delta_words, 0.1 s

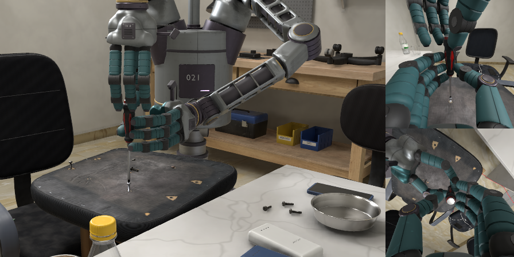R -155 232 1234, 0 100 0, -2 0 -100, 36, tips 0 -33 232, 37 31 235, 0 31 235, -37 31 235. L -163 326 1238, -60 1 -80, -80 0 60, 18, tips 0 26 232, 37 -26 234, 0 -21 235, -37 -15 235. Camera 461, 0 25 97, 100 -1 0

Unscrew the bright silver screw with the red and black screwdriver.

R left 1 near 7 cw 26 close 1t500499500i500500500m500500500r500500500 L right 0 close 15t500495499i500503499m500502499r500503499
